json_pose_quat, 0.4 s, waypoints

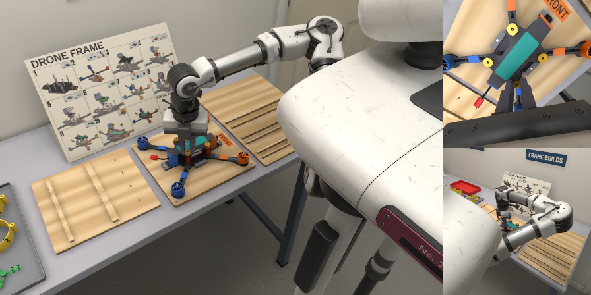R 597 144 78, 0 0 -100, -60 -80 0, 14. Base. Camera -48 486 800, 58 -41 -70, -56 -83 2
{"arm": {"position": [0.597, 0.144, 0.078], "rotation": [0.001, -0.949, 0.316, 0.001], "gripper": 0.014}, "base": [0.000, 0.000, 0.000]}

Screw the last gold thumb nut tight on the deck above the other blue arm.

{"arm": {"position": [0.598, 0.145, 0.077], "rotation": [-0.001, -0.858, 0.513, 0.001], "gripper": 0.029}, "base": [-0.001, 0.000, 0.000]}
